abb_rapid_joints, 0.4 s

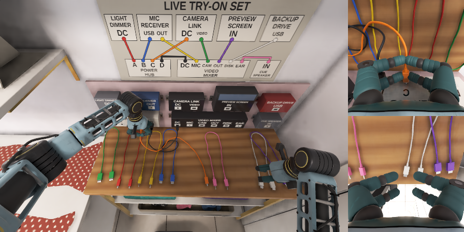R joints -16 9 23 127 18 -105 78, 339 -367 82, 18 0 -98, -1 -100 0, 24, tips 19 -20 109, 19 20 109, -19 20 109, -19 -20 109. L joints 53 26 -63 73 53 -84 -51, 548 158 69, 8 0 -100, 1 100 0, 0, tips 19 5 109, 19 -7 110, -19 -12 108, -19 11 108. Torso joints 833. Base. Head 0 49. Camera 130 -1 671, 66 0 -75, 0 -100 0
T_ROB_R: MoveAbsJ [-16.1,8.9,23.5,127.3,18.3,-104.5,77.5], vmax, fine, tool0;
T_ROB_R: g_MoveTo 24.4;
T_ROB_R: Set_thumb [18.6,-20.3,109.0];
T_ROB_R: Set_index [18.6,20.3,109.0];
T_ROB_R: Set_middle [-18.6,19.9,109.1];
T_ROB_R: Set_ring [-18.6,-20.2,108.7];
T_ROB_L: MoveAbsJ [52.8,26.3,-63.1,73.5,53.4,-84.4,-50.6], vmax, fine, tool0;
T_ROB_L: g_MoveTo 0.0;
T_ROB_L: Set_thumb [18.6,4.7,108.6];
T_ROB_L: Set_index [18.6,-6.8,109.8];
T_ROB_L: Set_middle [-18.6,-11.7,108.5];
T_ROB_L: Set_ring [-18.6,11.1,107.9];
Set_torso [833.2];
Set_base [0.0,0.0,0.0];
Set_head [0.1,48.6];

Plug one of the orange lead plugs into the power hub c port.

T_ROB_R: MoveAbsJ [-15.8,9.0,23.3,127.0,18.2,-104.5,77.6], vmax, fine, tool0;
T_ROB_R: g_MoveTo 24.1;
T_ROB_R: Set_thumb [18.6,-21.0,109.2];
T_ROB_R: Set_index [18.6,20.1,108.9];
T_ROB_R: Set_middle [-18.6,20.0,109.8];
T_ROB_R: Set_ring [-18.6,-20.0,108.5];
T_ROB_L: MoveAbsJ [53.3,25.6,-63.0,71.8,53.4,-84.1,-51.3], vmax, fine, tool0;
T_ROB_L: Set_thumb [18.6,-4.7,100.6];
T_ROB_L: Set_index [18.6,8.7,95.7];
T_ROB_L: Set_middle [-18.6,2.4,97.7];
T_ROB_L: Set_ring [-18.6,-2.5,97.5];
Set_base [0.0,0.2,0.0];
